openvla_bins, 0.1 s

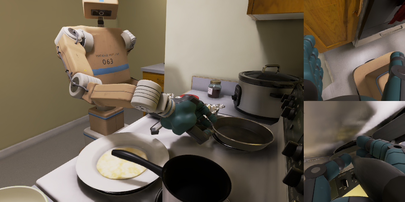R 184 97 633, 75 41 52, -14 -66 73, 9, tips 0 -20 179, 43 15 182, 14 15 182, -14 15 182, -43 15 182. L 40 148 1373, 29 90 -32, -84 8 -54, 156, tips 0 97 180, 43 -93 183, 14 -93 183, -14 -93 183, -43 -93 183. Camera 1288, 1 -94 -34

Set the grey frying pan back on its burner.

128 128 128 128 128 128 0 128 128 128 128 128 128 128 128 128 128 128 128 128 128 128 128 128 128 128 128 128 255 128 128 128 128 128 128 128 128 128 128 128 128 128 128 128
